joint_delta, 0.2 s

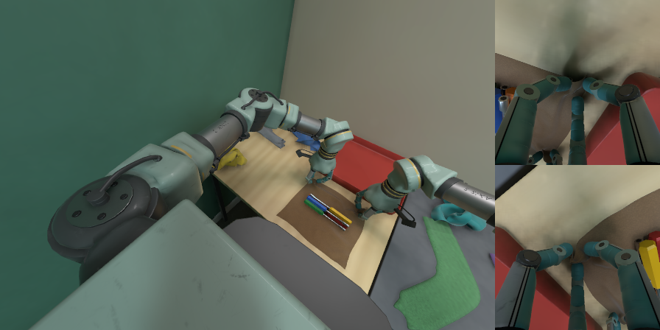R joints 84 22 -106 81 -117 85 98, 551 -116 16, 0 0 -100, -45 90 0, 21, tips 0 -16 147, 16 9 147, -19 11 147. L joints 84 17 -106 72 -114 84 76, 572 90 15, 0 -1 -100, 72 70 -1, 20, tips 0 17 147, 16 -9 146, -17 -10 147. Torso joints 362. Base. Camera 86 49 591, 49 41 -77, 64 -77 0

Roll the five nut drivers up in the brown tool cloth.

R499500499500500501501489t500506500i495497500m505497500 L499501498507497500507480t500495500i496502500m504502500 B500500500
